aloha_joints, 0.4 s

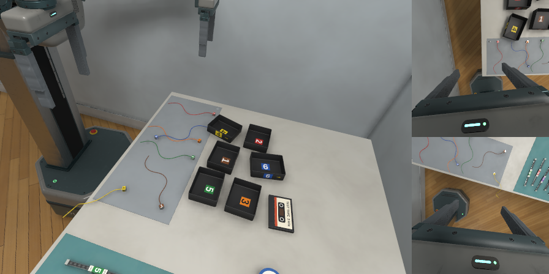R joints -5 120 12 127 118 -77 38, 404 -428 1078, 0 0 -100, 0 -100 0, 128. L joints 96 14 -82 82 -86 100 -111, 644 9 1027, 0 0 -100, 0 -100 0, 128. Torso joints 668. Camera 779 -852 1397, -9 72 -69, 98 19 7
[1.668, 0.237, -1.434, 1.431, -1.500, 1.742, -1.935, 1.00, -0.082, 2.093, 0.201, 2.212, 2.055, -1.342, 0.660, 1.00, 0.668]

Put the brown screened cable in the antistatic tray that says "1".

[1.667, 0.237, -1.434, 1.429, -1.500, 1.741, -1.936, 1.00, 0.012, 2.029, 0.105, 2.209, 2.016, -1.362, 0.612, 1.00, 0.669]
